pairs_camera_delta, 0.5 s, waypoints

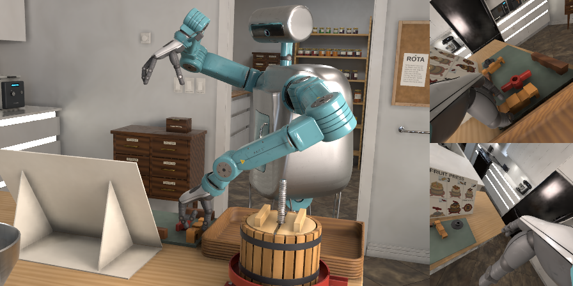R -167 -203 1580, -3 98 18, -99 -1 -14, 96, tips 15 -12 123, 21 106 124, 4 106 125. L -54 226 1328, 2 94 34, 95 8 -30, 21, tips 15 -21 124, 15 -72 125, 6 -43 75. Base. Camera 506, 3 -98 -18

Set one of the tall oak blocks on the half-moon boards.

R: position x=+0 y=+0 z=+0 rotation rx=+0.0 ry=-0.1 rz=+0.1 | L: position x=+0 y=+11 z=+2 rotation rx=-0.1 ry=+0.0 rz=+0.1 grip=-5 thumb thumb_x=+0 thumb_y=-6 thumb_z=+0 index index_x=+0 index_y=+5 index_z=+0 middle middle_x=+0 middle_y=+0 middle_z=+1 | base forward=+0 left=+0 turn_left=+0.0
